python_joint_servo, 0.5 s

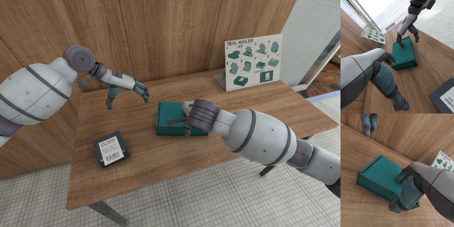R joints 68 40 -66 123 19 -86 68, 640 -56 892, 10 1 -100, 99 3 10, 81, tips 22 7 153, 30 108 155, 6 109 154. L joints 66 50 -39 105 83 -75 -31, 680 209 975, 1 0 -100, -36 93 0, 119, tips 22 22 147, 30 -138 149, 6 -138 150. Torso joints 487. Base. Head 2 48. Camera 190 3 1451, 67 3 -74, 4 -100 0
right.servo_j([1.186, 0.689, -1.151, 2.145, 0.329, -1.499, 1.195])
right.gripper.move(0.081)
right.move_thumb(0.022, 0.007, 0.153)
right.move_index(0.030, 0.108, 0.155)
right.move_middle(0.006, 0.109, 0.154)
left.servo_j([1.146, 0.868, -0.679, 1.834, 1.452, -1.313, -0.533])
left.gripper.move(0.119)
left.move_thumb(0.022, 0.022, 0.147)
left.move_index(0.030, -0.138, 0.149)
left.move_middle(0.006, -0.138, 0.150)
torso.move(0.487)
base.move(0.000, 0.000, 0.000)
head.move(0.041, 0.831)

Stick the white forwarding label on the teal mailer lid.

right.servo_j([1.236, 0.690, -1.126, 2.180, 0.395, -1.558, 1.187])
right.gripper.move(0.080)
right.move_index(0.030, 0.109, 0.155)
right.move_middle(0.006, 0.108, 0.155)
left.servo_j([1.146, 0.870, -0.678, 1.833, 1.453, -1.313, -0.534])
left.move_middle(0.006, -0.139, 0.149)
